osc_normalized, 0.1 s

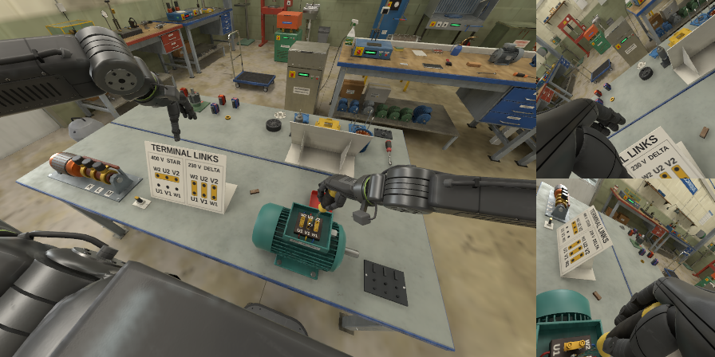R 426 -34 391, -1 14 -99, 64 76 10, 18, tips 17 22 104, 18 51 105, 5 56 106, -10 48 100, -23 48 92. L 444 370 528, 0 0 -100, -98 -21 0, 81, tips 13 10 103, 18 -89 104, 3 -90 105, -11 -90 102, -24 -88 86. Base. Camera 127 26 801, 61 21 -77, 33 -94 0

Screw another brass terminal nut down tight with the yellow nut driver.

[-0.011, 0.047, -0.003, -0.087, -0.020, 0.027, 0.92, 0.000, 0.000, 0.000, 0.000, 0.000, 0.000, 0.000, 0.000, 0.000, 0.000, 0.000, 0.000, 0.000, 0.000, 0.000, -0.001, -0.002, 0.001, 0.000, 0.000, 0.000, -1.00, 0.000, 0.000, 0.000, 0.000, 0.000, 0.000, 0.000, 0.000, 0.000, 0.000, 0.000, 0.000, 0.000, 0.000, 0.000, 0.000, 0.000, 0.000]
